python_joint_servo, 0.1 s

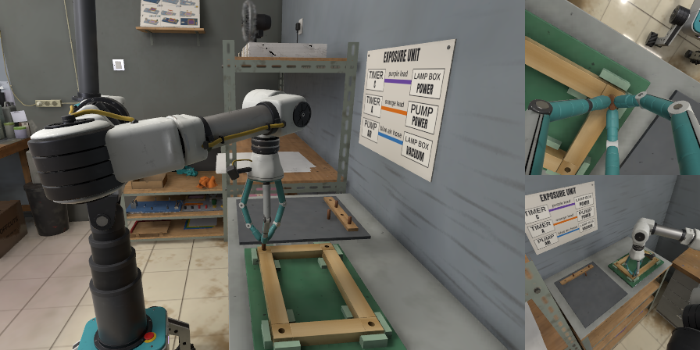R joints 131 85 -119 111 -85 96 125, 411 -407 942, -1 0 -100, 16 99 0, 5, tips 0 -9 199, 8 4 199, -8 4 199. Torso joints 286. Base. Camera 229 -1053 1307, 25 92 -30, 96 -26 1
arm.servo_j([2.291, 1.483, -2.070, 1.934, -1.478, 1.679, 2.176])
arm.gripper.move(0.005)
arm.move_thumb(0.000, -0.009, 0.199)
arm.move_index(0.008, 0.004, 0.199)
arm.move_middle(-0.008, 0.004, 0.199)
torso.move(0.286)
base.move(0.000, 0.000, 0.000)

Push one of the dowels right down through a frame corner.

arm.servo_j([2.278, 1.486, -2.075, 1.937, -1.487, 1.662, 2.175])
arm.gripper.move(0.000)
arm.move_thumb(0.000, -0.003, 0.197)
arm.move_index(-0.002, -0.002, 0.194)
arm.move_middle(0.001, -0.001, 0.195)
